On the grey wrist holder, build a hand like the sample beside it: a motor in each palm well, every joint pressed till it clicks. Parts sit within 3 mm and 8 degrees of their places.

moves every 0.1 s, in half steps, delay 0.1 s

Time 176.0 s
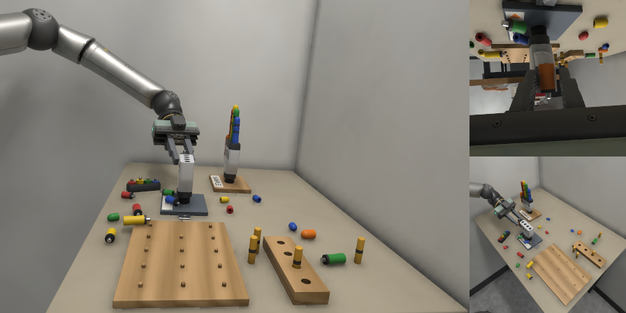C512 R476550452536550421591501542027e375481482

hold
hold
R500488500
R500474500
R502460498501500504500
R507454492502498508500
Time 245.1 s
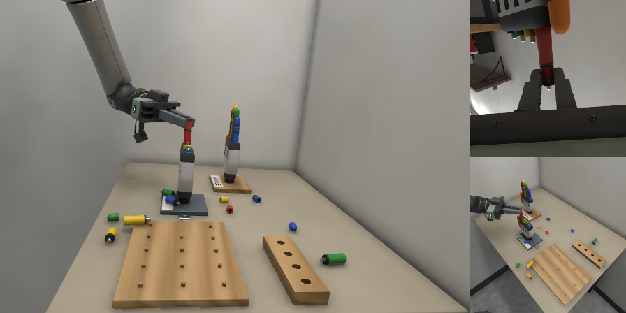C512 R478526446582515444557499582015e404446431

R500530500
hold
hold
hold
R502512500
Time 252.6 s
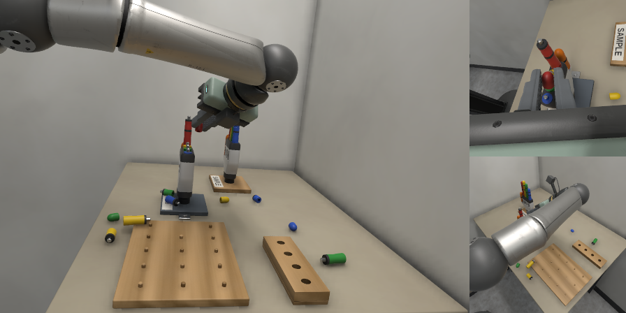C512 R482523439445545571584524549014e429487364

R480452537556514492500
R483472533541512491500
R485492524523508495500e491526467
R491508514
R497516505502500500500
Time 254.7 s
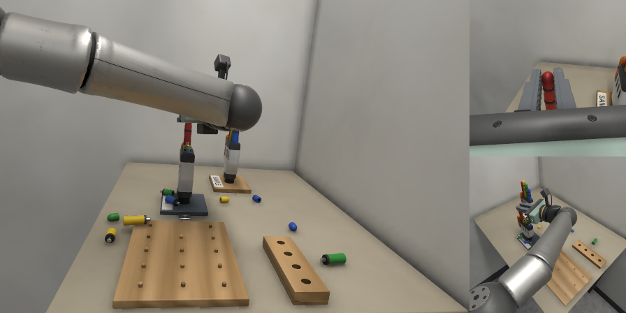C512 R476521447455515588589499546014e425497352

R500500502
R500496500
R500496500
hold
hold
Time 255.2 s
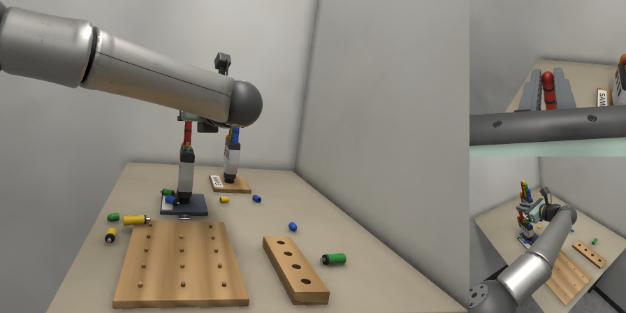C512 R476521447455518587589500546014e425495353

R500496500502500500510
R500496500502500500508
R500498500
hold
hold
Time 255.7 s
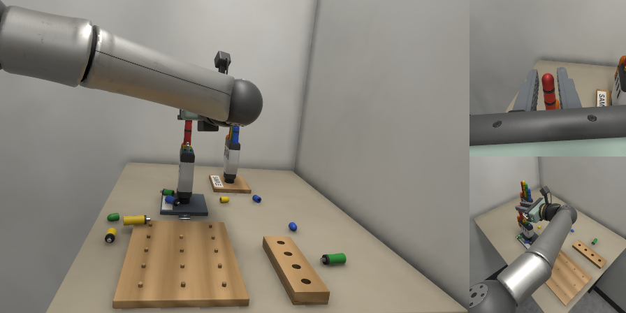C512 R476520447455518587589500546022e425495353

hold
R504496491
R508492482500500498500
R508494474497498495500
R505500468491494488500e498492498
R494516462484486475500
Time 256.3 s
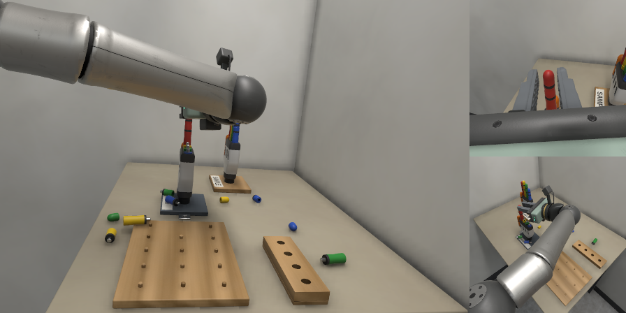C512 R478519444454519587588498547022e425494352

R483532459479478462509
R478540458476472456500
R478542456476468456500
R479542451476464456500
R479542451476462458500
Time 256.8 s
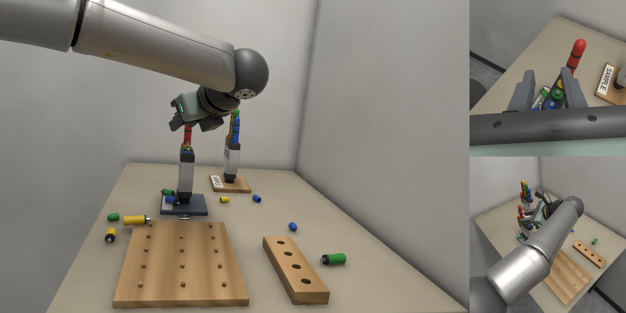C512 R473529431450555567569479569031e422483352

R481544451477460460500e487470497
R481546451477456462500
R480544449478452466500
R481544451479452470500
R483546451480450474500
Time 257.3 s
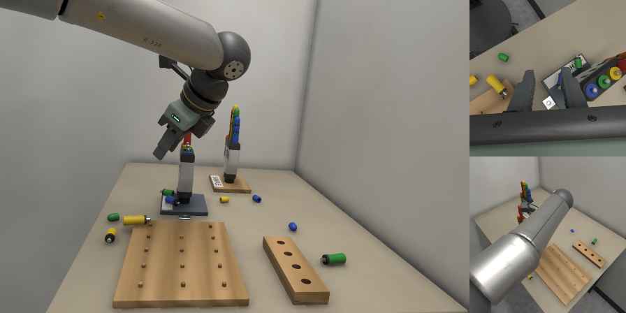C512 R468541417455583531525478594031e418475352

R483544451478448476500e492484500
R483544452479448480500e493488497
R486540454480452484500e494488499
R488536464485462489500
R489532478490474494500
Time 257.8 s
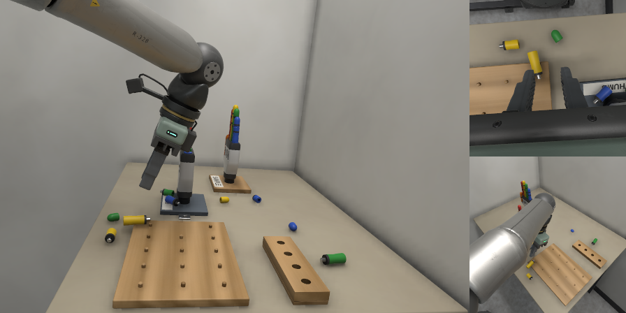C512 R463553404466594495476496597031e416472351

R493524487495486497500
R495514495498496498500
R498508498
hold
hold
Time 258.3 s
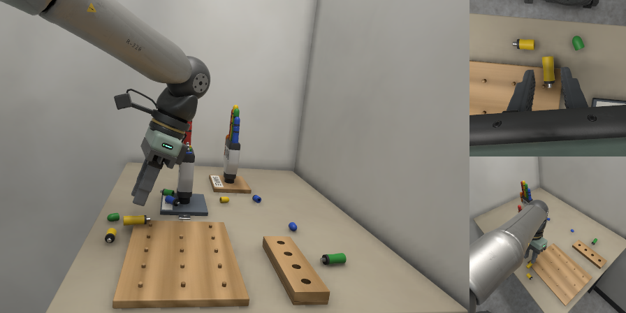C512 R462558401469594489467500594031e416472351

hold
R496516499
R491532498
R491540498
R491538498e504520491
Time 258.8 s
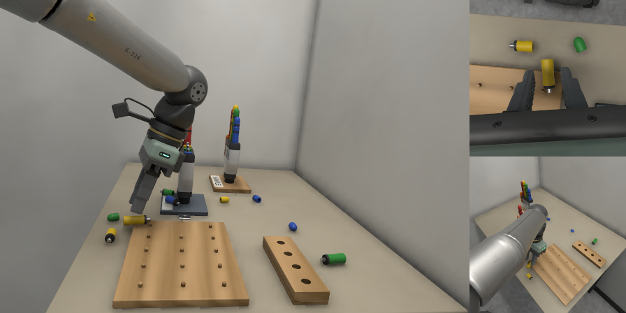C512 R460564401469594489467500594031e417474351

R493528497
R496516499
R498506500
hold
R500500500500500500469
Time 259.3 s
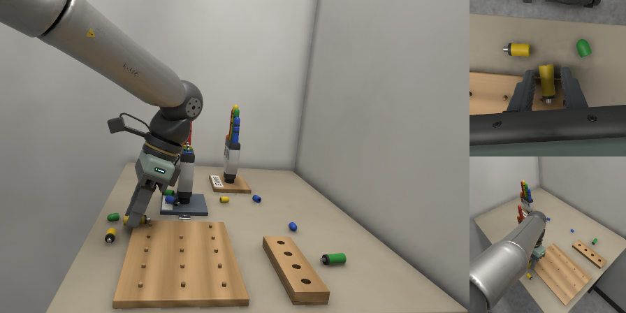C512 R459568400469594489467500594031e418476350

R500500500
hold
hold
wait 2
R500490500
R500478500
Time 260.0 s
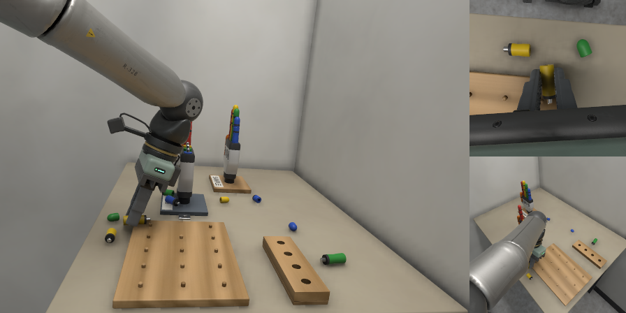C512 R459568400469594489467500594015e418476350

R502466502507496503500
R509460504515490505500
R516456507529482510500e495520479
R523456511540476514500e500540473
R527454512548472512500e503546475
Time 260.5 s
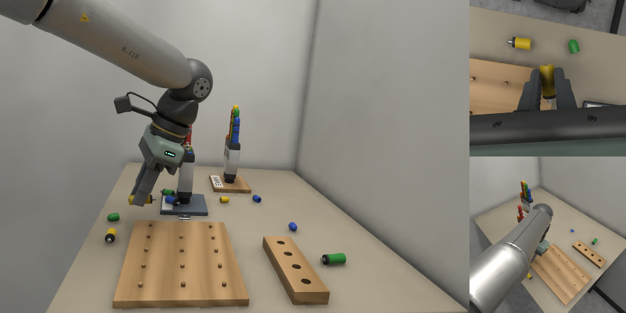C512 R462557402464593501458483589015e416476347

R528452516553470507500e501546477
R528452516556472502500e502548479
R529452520557474498500e502550483
R528452525556476492500e503552485
R525454527557480487500
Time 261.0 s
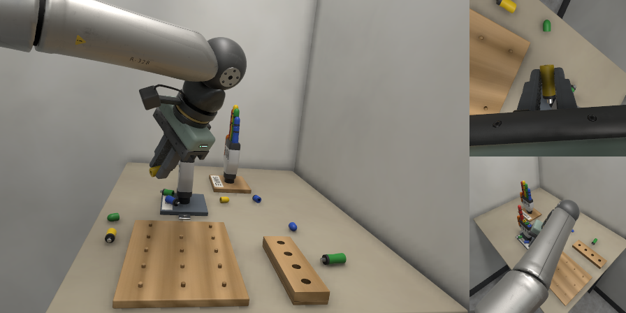C512 R470544407457582536438443555015e416489342

R523458530557484481500
R522460534556486475500
R519462539555490471500
R518466543552496466500e484560475
R515472548549500461500e481566471
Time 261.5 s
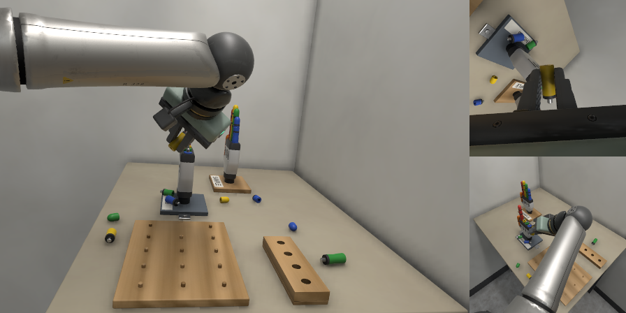C512 R476532416466562570420442512015e415502337

R510474555544504457500e475568473
R509480557539508452500
R506486562534512449500
R504490565526516449500
R501496561518518453500
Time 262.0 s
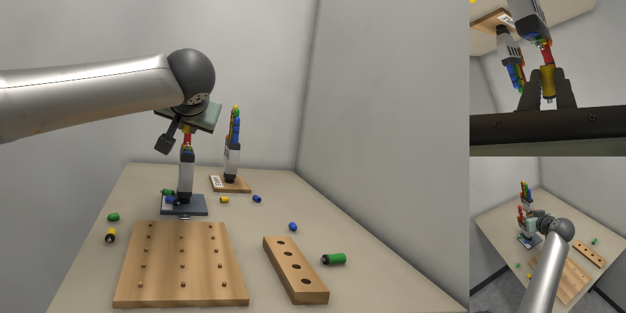C512 R479526432494541591402481502015e409520330

R497510550511512469500e487542497
R496524536505506487500
R498526521
R497520507
R500512500
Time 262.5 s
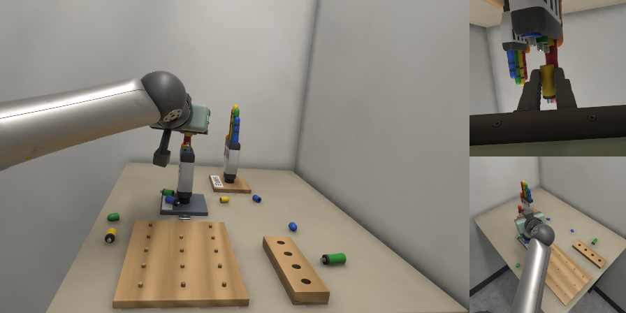C512 R478530442509533594400500509015e406530329

hold
hold
hold
R500506500
R500514500
R500514500
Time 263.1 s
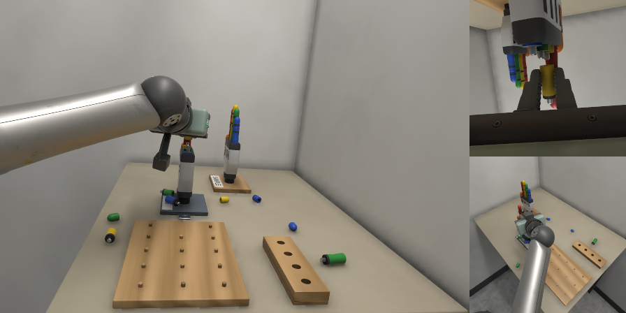C512 R478532442509534594400500509015e406531329

R500514500
R500516500
R500522500498500500500e497498497
R500520500e499490496
R500528500e497492495
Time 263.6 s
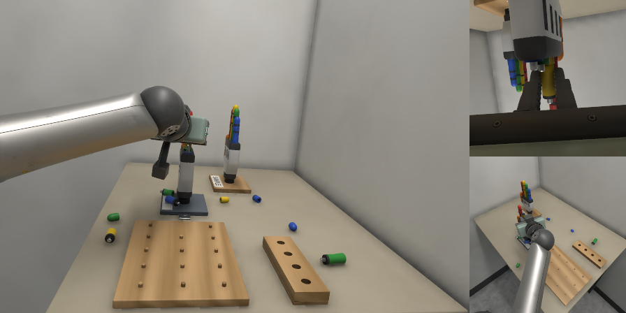C512 R478535442509532594400500510015e405531329

R500530500
hold
hold
R500512502
R500500502
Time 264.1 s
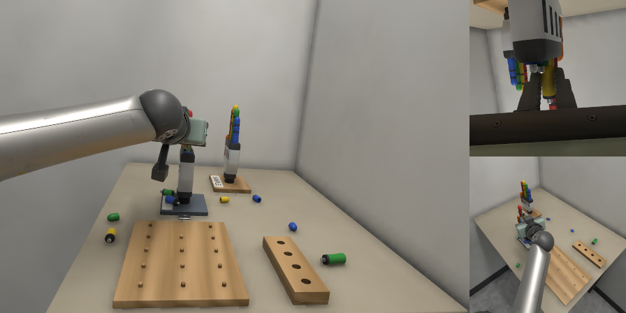C512 R478535442509531595400500510015e405531328

R500496500
R500496500
hold
hold
R500496500500500500510
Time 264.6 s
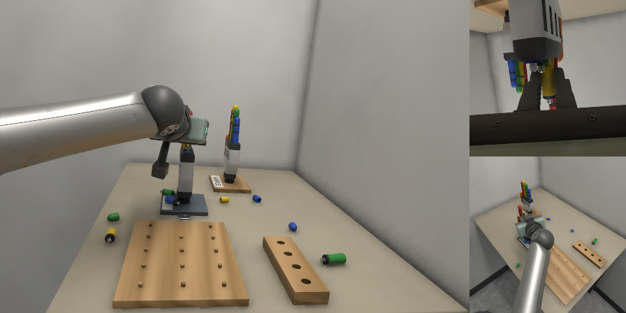C512 R478535442509534594400500510015e405529328

R500496500500500500509
hold
hold
hold
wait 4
R500486500
